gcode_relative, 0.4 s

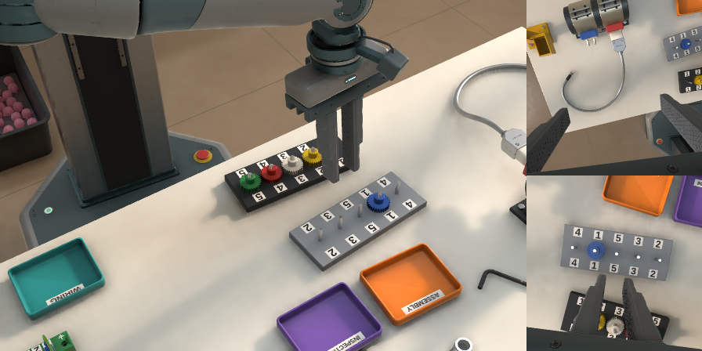R 588 184 79, 12 2 -99, 18 -98 0, 24. L 556 463 309, 0 0 -100, 0 -100 0, 128. Camera 1145 -181 769, -62 28 -73, 43 90 -3

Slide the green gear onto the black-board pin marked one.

T1 G91 G1 X-50.0 Y-63.9 Z-2.7 A-1.1 B3.5 C0.0 S24.4
T2 G91 G1 X-0.1 Y-0.3 Z0.2
